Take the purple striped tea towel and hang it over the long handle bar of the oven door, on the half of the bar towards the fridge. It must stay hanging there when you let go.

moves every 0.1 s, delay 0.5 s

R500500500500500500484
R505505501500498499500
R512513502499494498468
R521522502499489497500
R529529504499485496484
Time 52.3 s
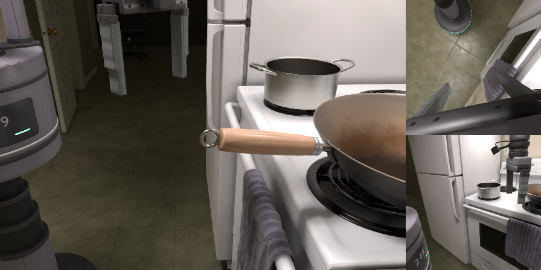C526 R480539372500600500567500574110e417436407

R533534505498484495500
R535536505498483494484
R535536505498482493500
R536536505498482493500
R536536506498482493500
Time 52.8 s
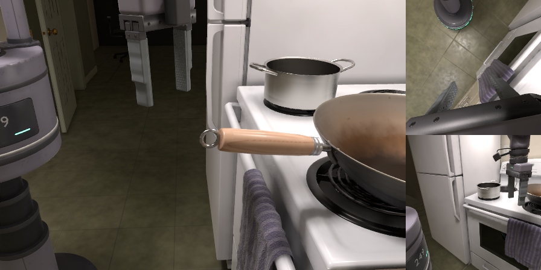C526 R487546373503600499558499582068e421440406

R535536506498482493500
R531533505498483493500
R526527504498483493500
R524526503498486494500
R525530503498492496500
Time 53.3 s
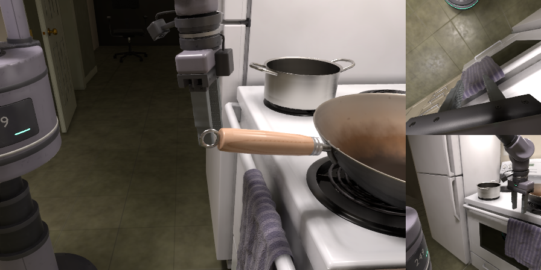C526 R506566376513599499527497596047e434455404

R523531502499495497500
R517526501500496498500
R510516500500498498500
R505507500
hold
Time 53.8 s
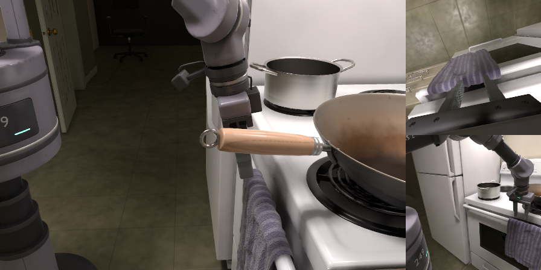C526 R521583379522598501499499600047e443472403

hold
hold
R500501500
R501503500
R501505500
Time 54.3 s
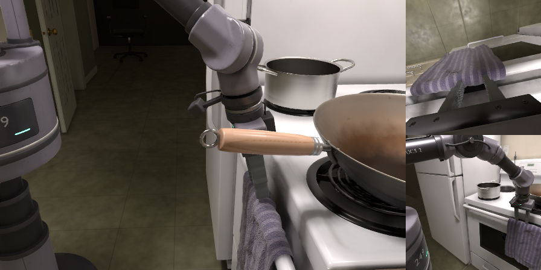C526 R528592379524597502494500600047e447486403

R501505500
R501505500
R501506500
R502506500
R502505500
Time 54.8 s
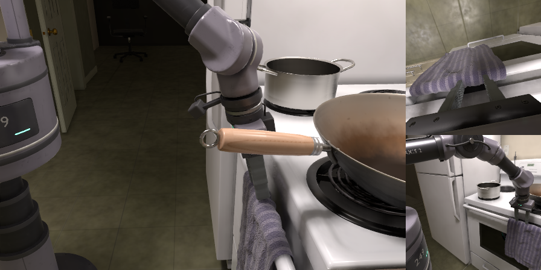C526 R528593379524597502494500600047e447487403

R500500500
hold
hold
hold
hold
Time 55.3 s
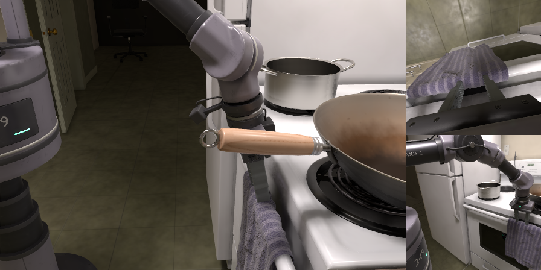C526 R528595379524597501494500600046e447490403

hold
R500502501499499500490
R500503502499499500490
R501503503500500500490
R501503503
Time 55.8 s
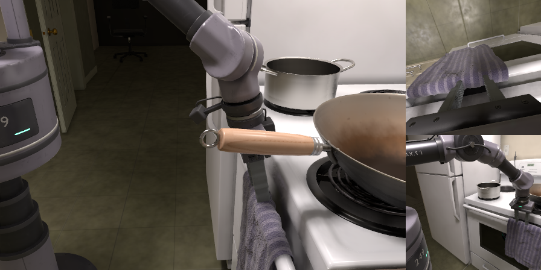C526 R528595379524597502494500600047e447489403

R501503503500500500490
R501503503500500500490
R500503503500500500490
R500503503
R500503503500500500490
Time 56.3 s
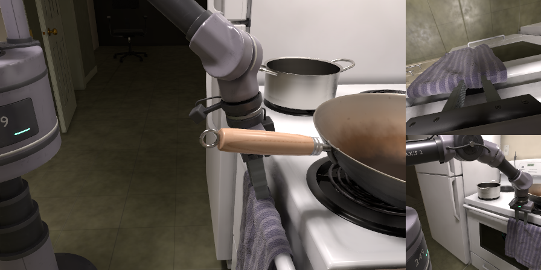C526 R528595380524597501494500600037e448489404

R500503503500500500490
R501503501500500500492
R501503501500500500492
R501503501500500500492
hold
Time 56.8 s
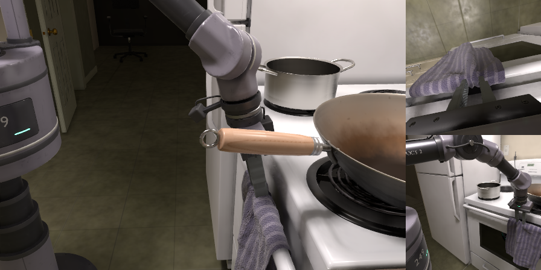C526 R528595381525597501493500600018e448488404

R500503500500500501495
hold
hold
hold
hold
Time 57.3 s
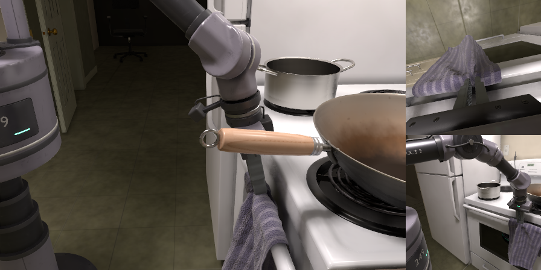C526 R528595382525597501493501600007e448487405

hold
R500501500
R499492502
R498481506
R497473512501501500500
